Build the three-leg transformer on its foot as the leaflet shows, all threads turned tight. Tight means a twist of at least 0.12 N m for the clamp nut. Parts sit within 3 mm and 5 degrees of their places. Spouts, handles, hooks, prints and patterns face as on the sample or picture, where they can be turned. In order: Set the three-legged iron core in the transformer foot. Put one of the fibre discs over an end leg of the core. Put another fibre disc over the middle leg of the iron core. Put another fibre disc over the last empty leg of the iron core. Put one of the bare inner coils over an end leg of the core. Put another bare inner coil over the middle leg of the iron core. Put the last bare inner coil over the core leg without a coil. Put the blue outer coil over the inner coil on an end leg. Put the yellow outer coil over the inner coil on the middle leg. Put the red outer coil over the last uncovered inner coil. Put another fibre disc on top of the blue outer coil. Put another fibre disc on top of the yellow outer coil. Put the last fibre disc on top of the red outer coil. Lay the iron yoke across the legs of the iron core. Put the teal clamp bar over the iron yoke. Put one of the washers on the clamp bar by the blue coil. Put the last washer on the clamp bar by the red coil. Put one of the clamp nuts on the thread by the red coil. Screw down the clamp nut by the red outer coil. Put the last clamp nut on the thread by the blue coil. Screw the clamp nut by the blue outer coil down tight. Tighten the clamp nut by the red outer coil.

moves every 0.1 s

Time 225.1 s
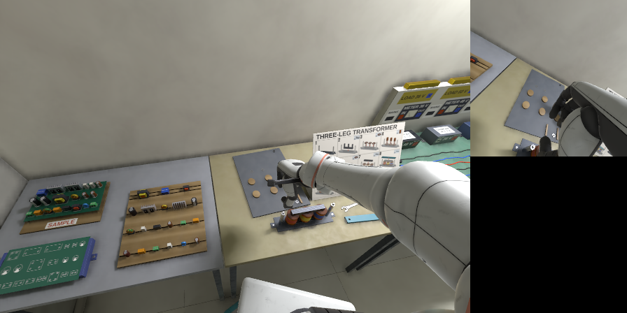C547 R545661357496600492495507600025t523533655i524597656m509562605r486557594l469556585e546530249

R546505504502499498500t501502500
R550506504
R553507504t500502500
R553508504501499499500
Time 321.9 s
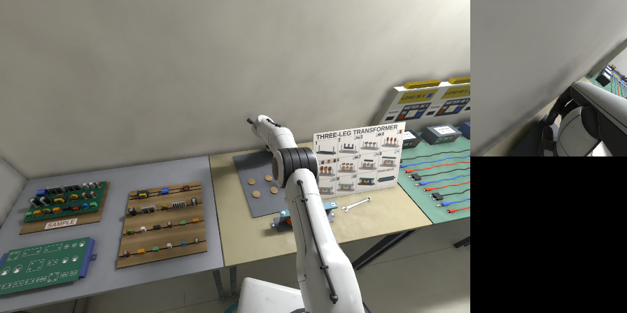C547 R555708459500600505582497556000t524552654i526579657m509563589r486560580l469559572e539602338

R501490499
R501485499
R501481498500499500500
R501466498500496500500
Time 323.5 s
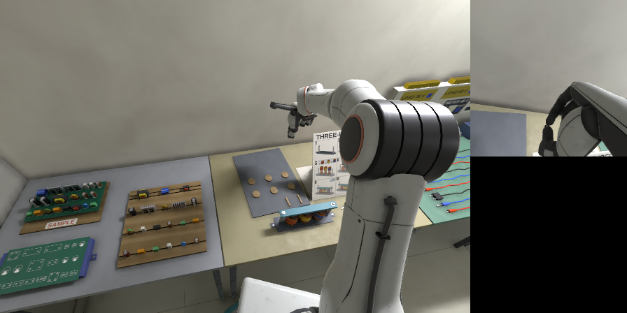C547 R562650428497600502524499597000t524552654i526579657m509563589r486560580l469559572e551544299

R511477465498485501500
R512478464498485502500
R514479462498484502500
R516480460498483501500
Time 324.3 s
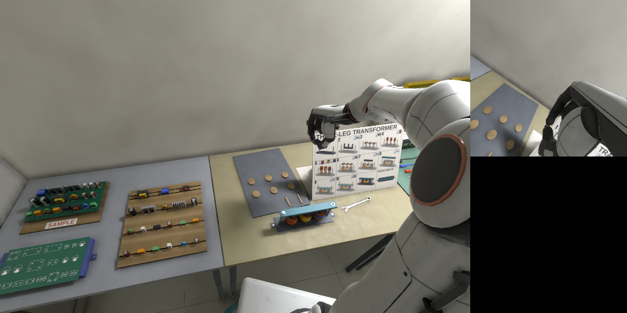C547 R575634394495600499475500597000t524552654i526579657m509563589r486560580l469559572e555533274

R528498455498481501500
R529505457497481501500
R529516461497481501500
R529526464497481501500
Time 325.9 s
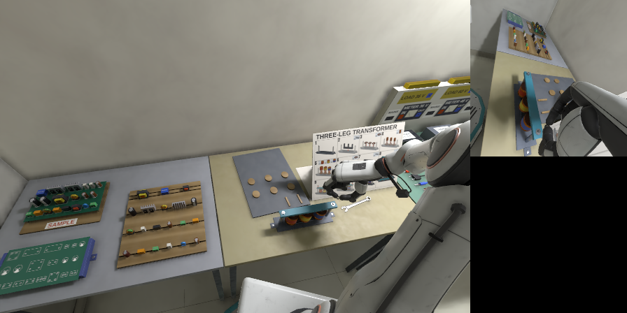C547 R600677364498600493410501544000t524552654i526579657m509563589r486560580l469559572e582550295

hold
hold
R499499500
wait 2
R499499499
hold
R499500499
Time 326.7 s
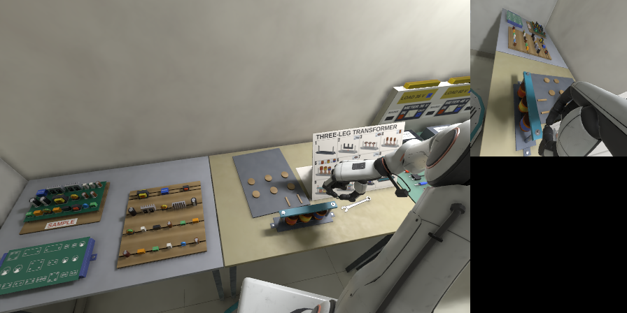C547 R600677364498600493410502544000t524552654i526579657m509563589r486560580l469559572e582550295

R499505499496500500500
R499512499492500501500
R498516500490500502500
R499516500490500501500
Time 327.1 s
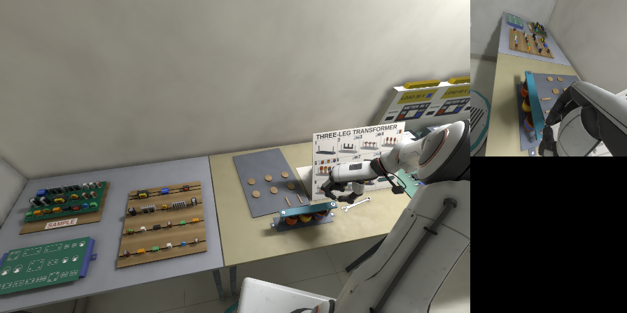C547 R599682364497598483410504544000t524552654i526579657m509563589r486560580l469559572e584555300

R499513500494500501500t502505498i501494497m500501500r500501499
R499509500498500500500
R500504499
hold
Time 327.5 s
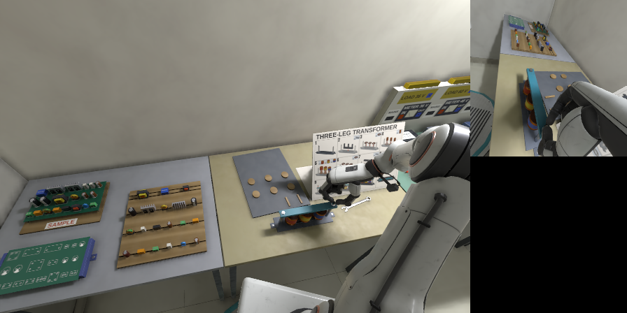C547 R599686364496597477410507543000t526552655i526579657m509564589r486561579l469559572e586558304

Rt500504498i501496498
Rt499503499i500498499m500500502r500500501l501500502
Rm500499504r500499503l501499503
R500500500m500499505r500499504l501498504
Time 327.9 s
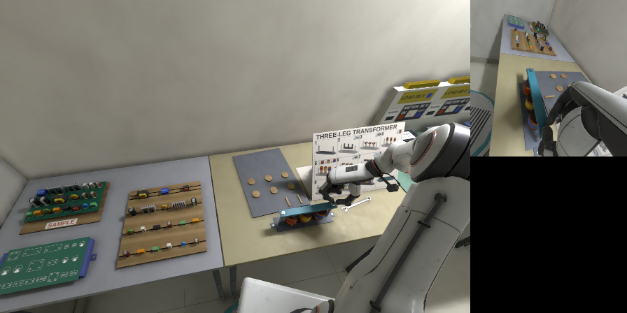C547 R599686364496597477410507544000t525552655i526579657m509563591r486560581l469559574e585558303

Rm500499504r500499504
R500501500
R500501500
R500501499500506500500t501502499m500500502l501500501
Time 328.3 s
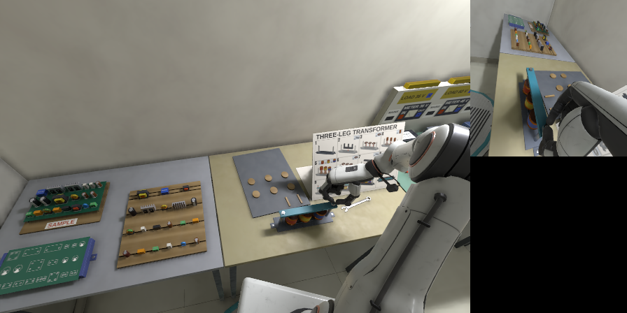C547 R599687364496597477410507544000t525552655i526579657m509562594r486559585l469557576e586559304

R500501499500514500500
R501500499500518500500
R501500498501518500500t501503498i501497498m500501500
R501499498501518500500t501504498i501496498m500501498r500500499l500500499
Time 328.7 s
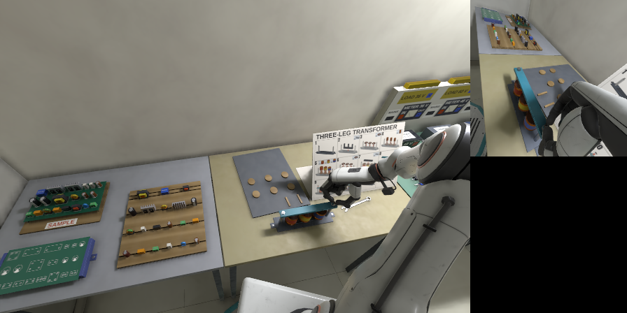C547 R600687364491597478423507563000t525552655i526579657m509562596r486559585l470557577e586556300

R501499498501519500500m500501497r500501497l500501498
R500499498500519500500t501505498i501495498m500501496r500501496l500501497
R500499497500519499500m500501496
R500499497500518499500r499501497l500501498
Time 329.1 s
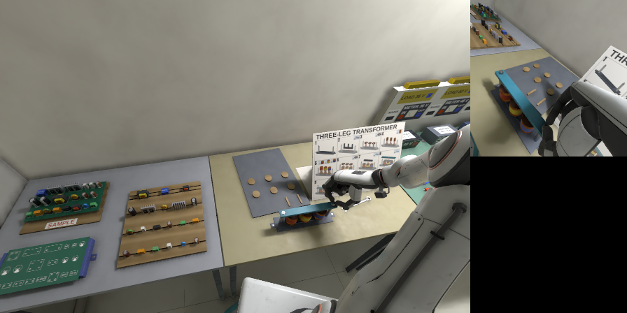C547 R600687364485597481444507582000t525552655i526579657m509564591r486560582l469558574e584551295

R500499497501518500500m500500498
R500500497501518500500l500501499
R500500497500519499500
R499500498500519499500
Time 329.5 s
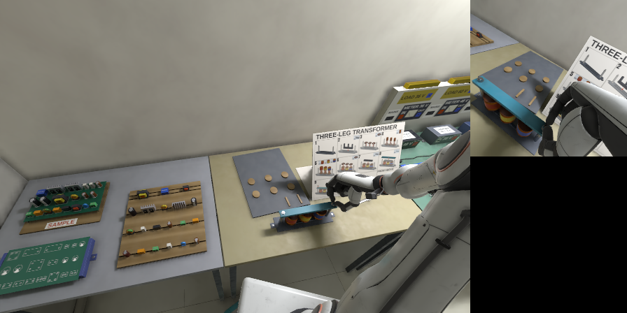C547 R600687364481597486469507595000t525552655i526579657m509564590r485561580l468559573e582547291

R499499498500517499500
R499499498500512500500
hold
hold
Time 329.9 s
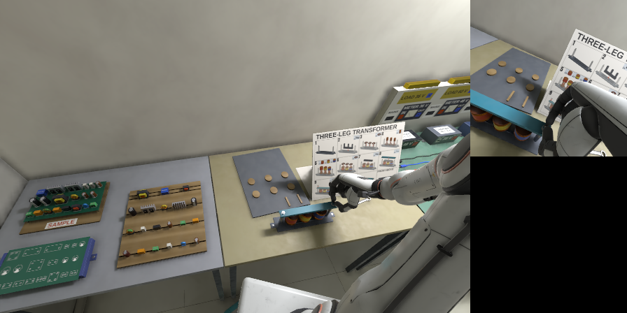C547 R600687364478597490486507599000t525552655i526579657m509564590r485561580l468559573e579545288

Ri500496498
Rt500502499i500498499
Rt500499500i500501500
hold
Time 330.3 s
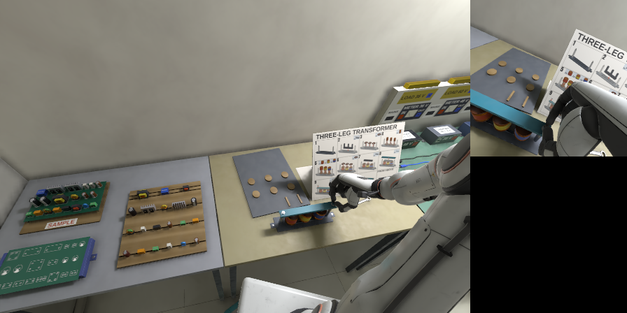C547 R600687364479597490486507599000t524552655i526579657m509564590r485561580l468559573e579545288

Rt500498500i500502500
R500500499t500496500i499505500m500499503r500499502l500499502
Ri499506500m500499508l501497504
Rm500497510r500497508l501497508
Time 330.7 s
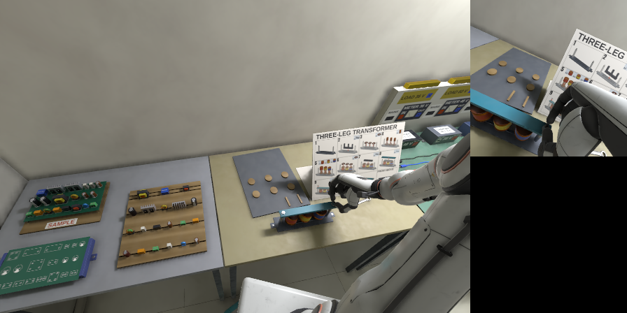C547 R600687364479597489486508599003t524549655i526584657m509563593r485560582l468558574e579545288

Rm500499510r500499505l501499505
Rm500500507l501500503
Rm500500503r500500503l501500502
Rm500501503
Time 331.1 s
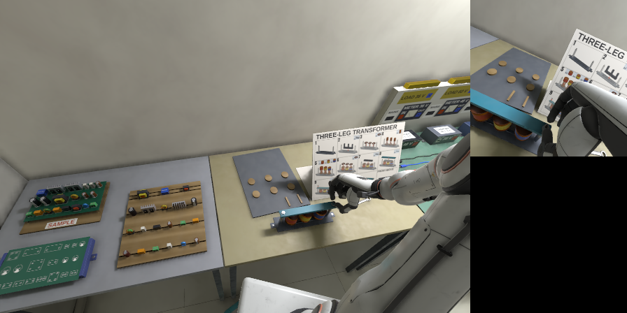C547 R600687364479597489486507599005t524548655i525586657m509561603r486559587l469556580e579545288

Rr500500503l501500502
Rr500500503l501500502
Rr500500503l500500502
R499499499501500499500l500500502
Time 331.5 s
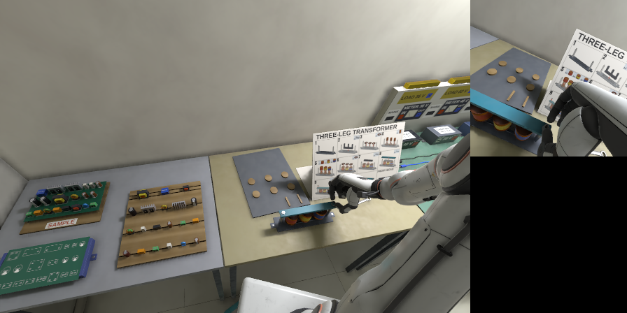C547 R600687364479597489486507599005t524548655i525586657m509562605r486558591l469556583e579545288

R498499499503500495500r500499502l501499502
R497499498507500490500
R496500498509500487500
R496501497508500487500
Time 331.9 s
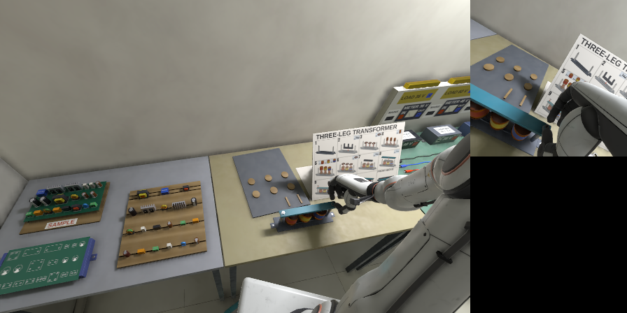C547 R600688364491600498486501599005t524548655i525586657m509562605r486557593l470555585e575542285

R493502496505500491500
R489502496
R491502493500499499500
R498501490500498500500
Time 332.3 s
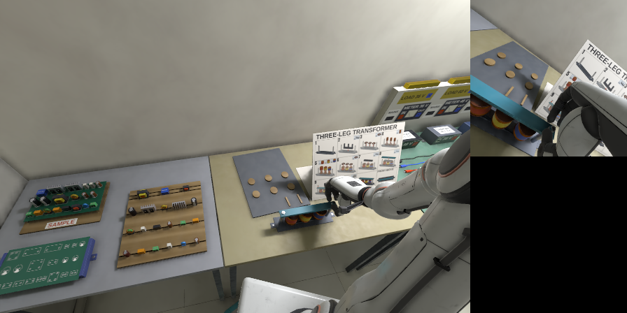C547 R597689362499600502486497599005t524548655i525586657m509562605r486557593l470555585e572540284

R505501494500498500500
R511500501500498500500
R514499503500498501500
R517499501500498501500
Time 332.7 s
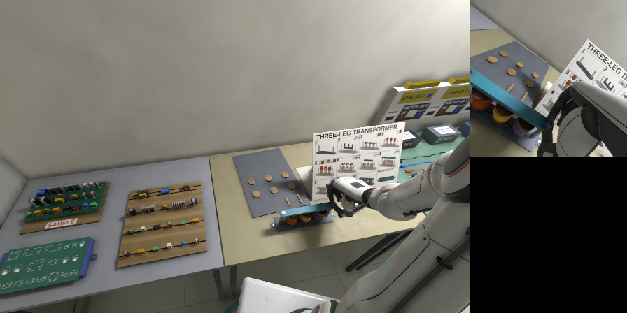C547 R601689362499600503482497598006t524548655i525588658m509562605r486557593l470555585e574541284

R511500506500498500500i500497499
R501499516500498500500
R492499512500498500500
R488499501500497500500
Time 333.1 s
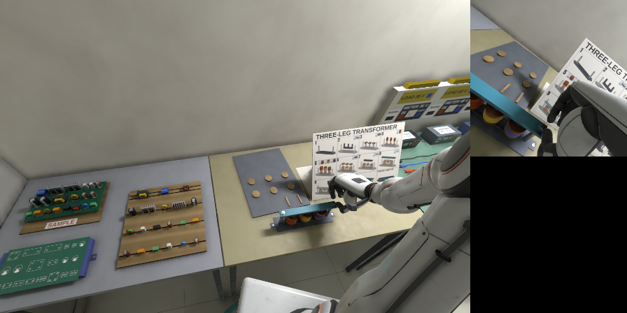C547 R602689366499600502479498598006t524547655i525586657m509562605r486557593l470555585e576542286

R485499496
R483499497501498500500t502502499
R489499492
R499499483500498500500t502504498
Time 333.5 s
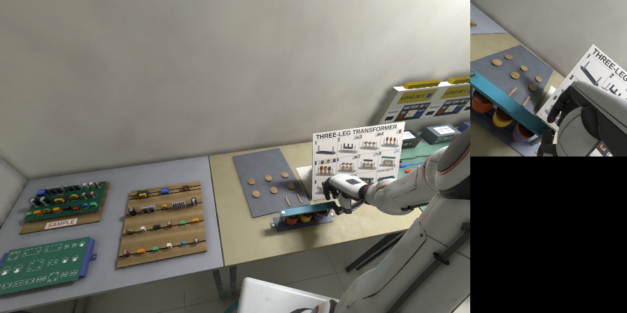C547 R597689364499600503476497597006t524547655i525585657m509562605r486557593l470555585e574541285

R508500487500498500500
R511500498500498500500t500501500
R514500503499498500500t499500501
R516500502499498500500i500499499
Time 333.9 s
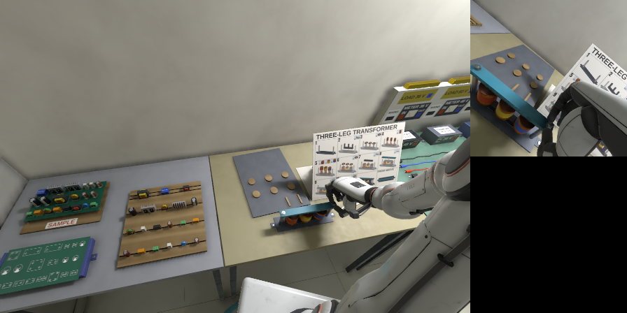C547 R601689362499600503473497596005t525548654i525587658m509562605r486557593l470555585e576542285

R510499507500498500500
R499499515500498500500
R491499512500498500500
R487499500500498500500
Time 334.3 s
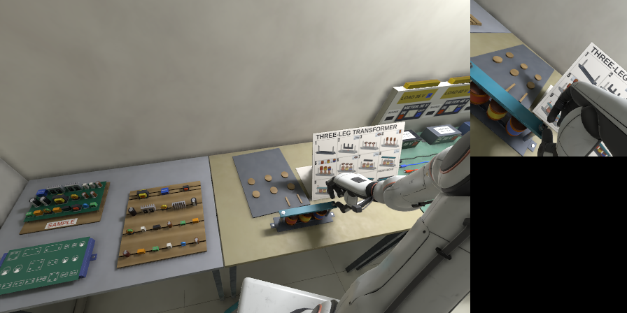C547 R602689366499600502470498595006t523547655i525586656m509562605r486557593l470555585e577543287

R485499495501498500500
R484499496501498500500t503502499
R490499491500498500500
R500499483500498500500t502504498
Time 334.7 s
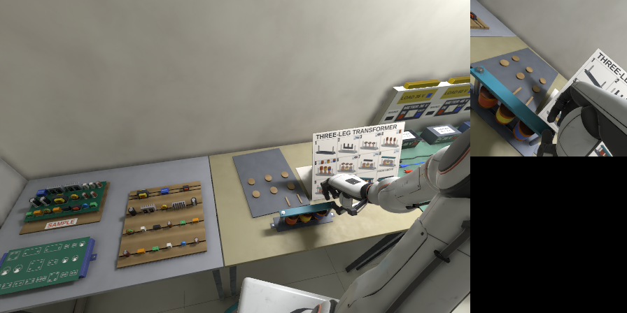C547 R597689364499600502466497594006t525547655i525586656m509562605r486557593l470555585e575542286

R509500487500498501500
R512500500500498501500t499500500
R514500505500498500500
R515500504500498500500i500499500
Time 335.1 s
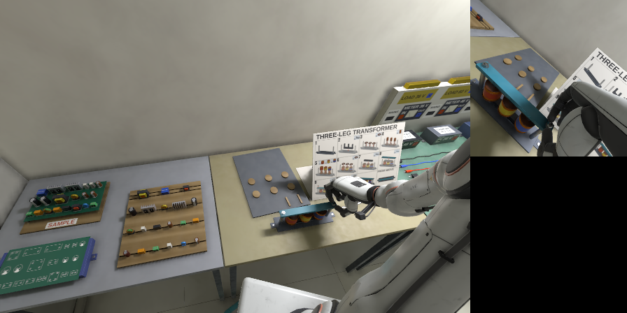C547 R601689362498600503463497593006t524548655i525587657m509562605r486557593l470555585e578543286

R509499508500498500500i500498500
R498499515500498500500i500497500
R490499511500498500500i500499500
R487499499500498500500
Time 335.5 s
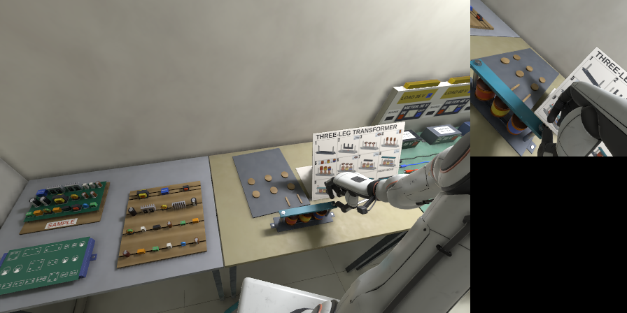C547 R601689367498600502460497592005t524547655i525585657m509562605r486557593l470555585e579545288

R485499493500498500500
R484499494501498500500
R491499490500498500500t503503499
R502500483500498500500t502504499
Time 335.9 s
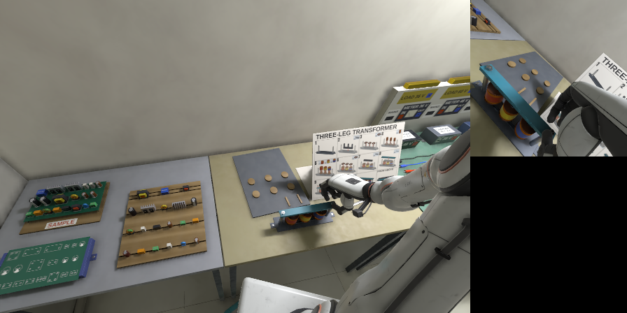C547 R597689364498600502457497590006t524547655i525586657m509562605r486557593l470555585e577543287

R510500488500498500500
R512499501500498500500t500501500
R513499507500498500500t500499500
R515500505500498500500
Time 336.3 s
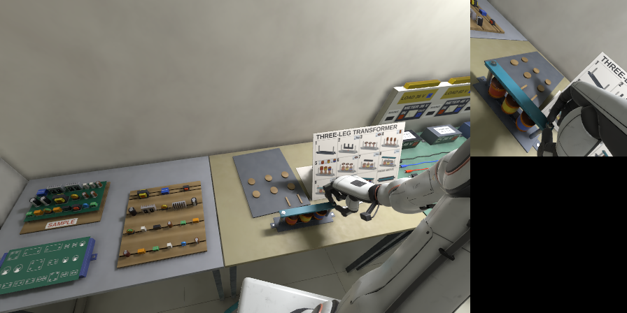C547 R601689362498600503455497589005t525549655i525587657m509562605r486557593l470555585e579544287

R508500509500498500500
R496499516500498500500i500497499
R488499510500498500500i500499499
R488499498500498500500
